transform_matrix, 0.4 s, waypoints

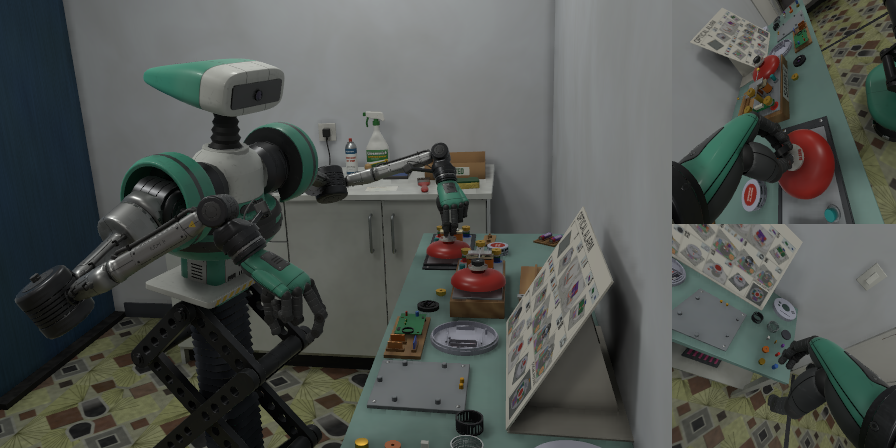R 429 -362 193, 0 0 -100, 100 9 0, 49, tips 15 14 124, 24 79 125, 6 79 125, -10 40 66, -21 39 60. L 356 541 82, 0 1 -100, -58 81 1, 3, tips 16 -40 122, 23 -59 124, 6 -58 123, -10 -43 55, -22 -42 51. Base. Camera 994 -1193 648, -48 83 -28, 88 48 -7
right matrix: -0.089 0.996 0.002 0.429 0.996 0.089 0.001 -0.362 0.001 0.002 -1.000 0.193; gripper: 0.049; thumb: 0.015 0.014 0.124; index: 0.024 0.079 0.125; middle: 0.006 0.079 0.125; ring: -0.010 0.040 0.066; little: -0.021 0.039 0.060
left matrix: -0.812 -0.583 -0.002 0.356 -0.583 0.812 0.009 0.541 -0.003 0.009 -1.000 0.082; gripper: 0.003; thumb: 0.016 -0.040 0.122; index: 0.023 -0.059 0.124; middle: 0.006 -0.058 0.123; ring: -0.010 -0.043 0.055; little: -0.022 -0.042 0.051
base: 0.000 0.000 0.000

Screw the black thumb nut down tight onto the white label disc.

right matrix: -0.089 0.996 0.001 0.430 0.996 0.089 0.001 -0.363 0.001 0.001 -1.000 0.192; gripper: 0.050; little: -0.022 0.039 0.059
left matrix: -0.892 -0.453 0.004 0.357 -0.453 0.892 0.006 0.542 -0.006 0.003 -1.000 0.083; gripper: 0.005; thumb: 0.016 -0.039 0.122; index: 0.023 -0.060 0.124; middle: 0.006 -0.060 0.124; ring: -0.010 -0.044 0.055; little: -0.021 -0.041 0.052
base: 0.000 0.000 -0.001
